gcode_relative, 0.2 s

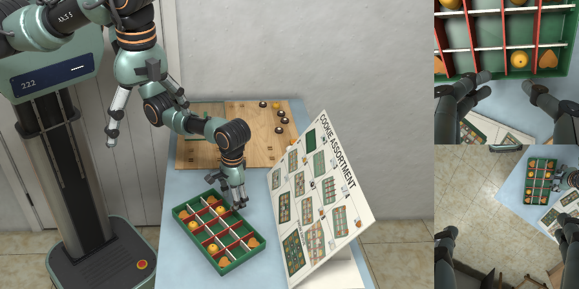R 623 -10 1348, 0 0 -100, 0 100 0, 126, tips 0 -75 146, 12 74 147, -12 74 147. L 571 248 922, 0 0 -100, -98 21 0, 40, tips 0 29 145, 12 -28 147, -12 -28 146. Base. Camera 1119 -285 1741, -59 51 -63, 66 75 0

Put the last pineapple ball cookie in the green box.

T2 G91 G1 X-2.2 Y4.9 Z0.1 A0.0 B0.0 C0.2 S39.5
